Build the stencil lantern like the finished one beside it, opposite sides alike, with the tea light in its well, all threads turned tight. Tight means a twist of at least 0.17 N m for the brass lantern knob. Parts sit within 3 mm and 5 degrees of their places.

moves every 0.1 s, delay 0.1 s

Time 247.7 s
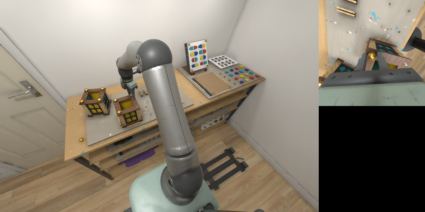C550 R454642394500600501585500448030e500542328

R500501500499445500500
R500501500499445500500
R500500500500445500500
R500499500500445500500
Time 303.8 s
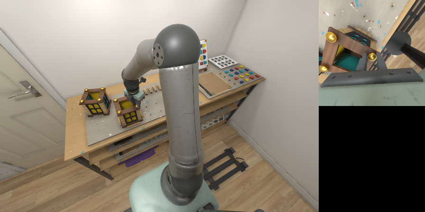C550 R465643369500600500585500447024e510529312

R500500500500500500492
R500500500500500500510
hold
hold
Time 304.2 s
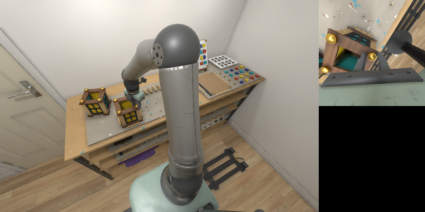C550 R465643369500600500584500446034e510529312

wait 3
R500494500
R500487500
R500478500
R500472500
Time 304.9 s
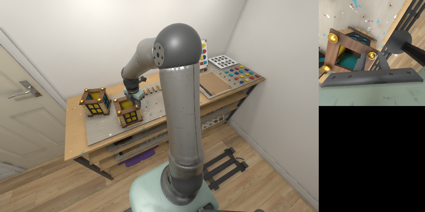C550 R465640369500600500584500446034e510528311

R500468500
R500468500
R500474500
R500482500
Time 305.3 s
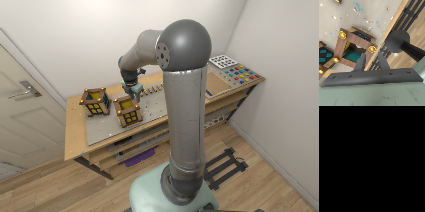C550 R465626369500600500584500446034e512525304

R500491500
R500497500
hold
hold
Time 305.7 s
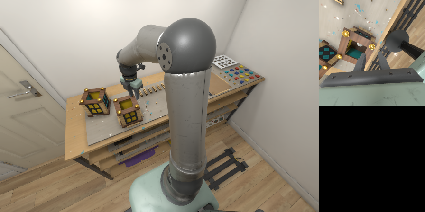C550 R465621369500600500584500446034e513525302

hold
hold
hold
hold
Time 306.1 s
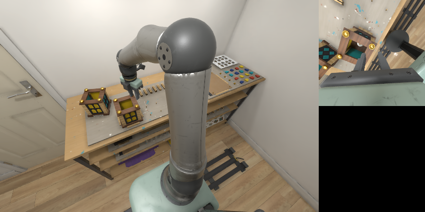C550 R465621369500600500584500446034e513525302

hold
hold
hold
hold
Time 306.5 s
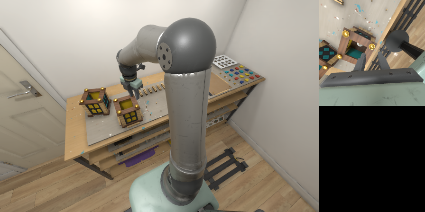C550 R465621369500600500584500446034e513525302

done
